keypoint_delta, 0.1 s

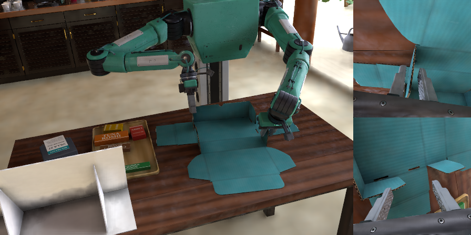R 21 645 1240, 6 91 -42, 8 -42 -90, 71. L 297 695 1110, -11 85 52, -99 -8 -9, 22. Base. Camera 749, -3 48 88, 100 7 0

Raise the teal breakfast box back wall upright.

R500505502498501504500497495 L501502499522500504478497500 B500500500
